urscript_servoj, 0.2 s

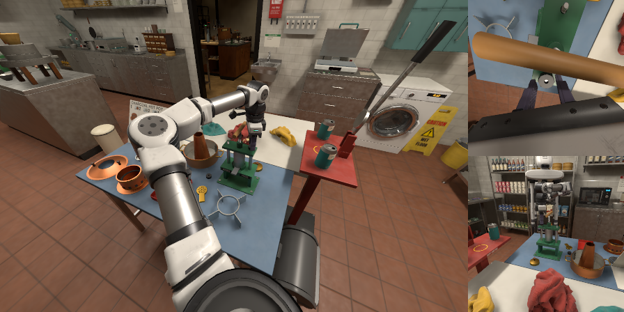R joints -44 111 92 85 69 89 -140, 803 -1 268, 0 -1 -100, 99 16 0, 37. Torso joints 595. Base. Head 7 41. Camera 254 10 675, 75 9 -66, 12 -99 0
servoj([-0.7676, 1.9339, 1.6144, 1.4837, 1.2039, 1.5537, -2.4348])
rq_move(170)
set_torso([0.595])
set_base([0.000, 0.000, 0.0000])
set_head([0.1226, 0.7149])

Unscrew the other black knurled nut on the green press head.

servoj([-0.7682, 1.8875, 1.5662, 1.4807, 1.2508, 1.5967, -1.8790])
set_base([0.000, 0.000, 0.0001])
